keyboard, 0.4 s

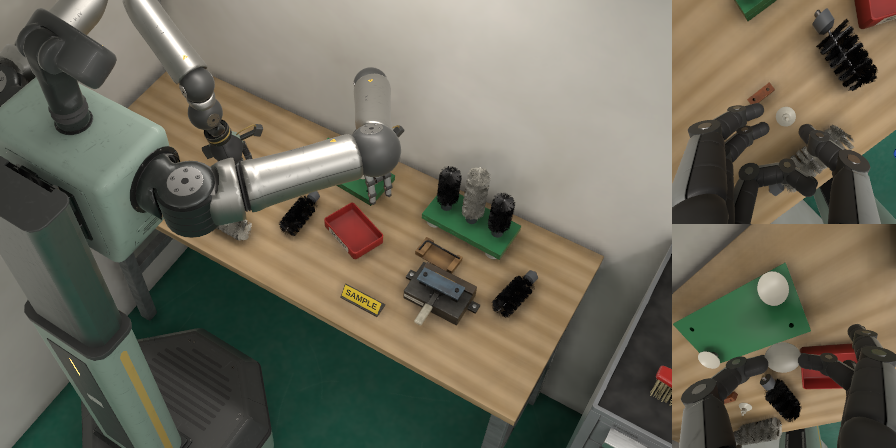R 25 1606 1307, -9 100 3, 53 7 -84, 30, tips 0 -26 129, 23 78 145, 0 22 131, -23 78 145. L -265 1596 1301, 25 97 2, 24 -4 -97, 34, tips 0 27 145, 23 -31 146, 0 -25 146, -23 22 97. Base. Camera 1696, -2 81 58, 100 3 0

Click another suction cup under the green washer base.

R> d12 f22 s2 k1 l4 x15 L> a2 f30 s7 i3 e6 l2
